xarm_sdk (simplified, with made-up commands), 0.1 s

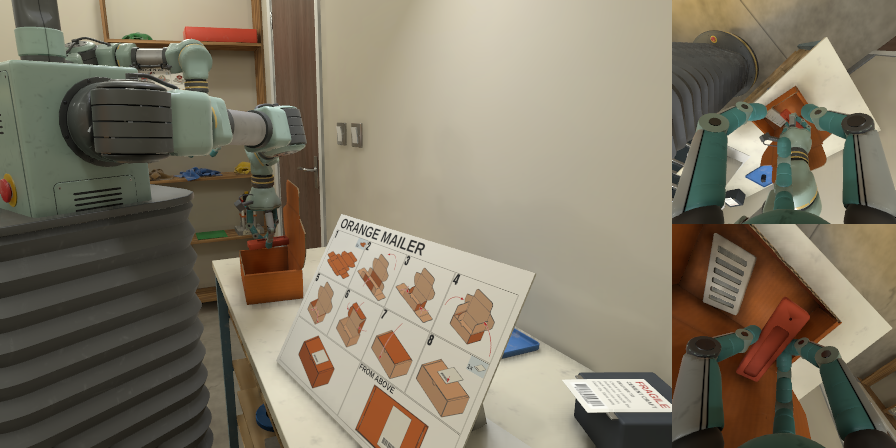R 561 116 119, 4 8 -100, 42 90 9, 19, tips 0 -37 147, 4 5 146, -8 5 143. L 477 247 360, 0 -1 -100, 67 74 -1, 46, tips 0 31 146, 27 -15 146, -27 -16 147. Base. Camera -291 -837 451, 75 62 -23, 63 -78 -2
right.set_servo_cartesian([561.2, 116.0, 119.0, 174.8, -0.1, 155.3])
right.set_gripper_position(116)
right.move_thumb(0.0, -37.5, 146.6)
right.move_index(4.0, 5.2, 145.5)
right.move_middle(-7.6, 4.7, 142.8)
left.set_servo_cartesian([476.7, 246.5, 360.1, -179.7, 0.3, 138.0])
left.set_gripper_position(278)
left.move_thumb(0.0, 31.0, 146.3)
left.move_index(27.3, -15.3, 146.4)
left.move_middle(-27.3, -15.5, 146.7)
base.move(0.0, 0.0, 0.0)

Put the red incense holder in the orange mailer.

right.set_servo_cartesian([561.1, 115.9, 119.4, 174.8, -0.1, 155.3])
right.set_gripper_position(27)
right.move_thumb(0.0, -19.0, 140.8)
right.move_index(-3.0, -8.8, 138.5)
right.move_middle(2.4, -4.0, 135.0)
left.set_servo_cartesian([476.6, 246.8, 360.1, -179.7, 0.4, 138.0])
left.set_gripper_position(280)
left.move_thumb(0.0, 31.1, 146.3)
left.move_index(27.1, -15.3, 146.5)
left.move_middle(-27.0, -16.0, 146.9)
base.move(0.0, -0.1, 0.0)
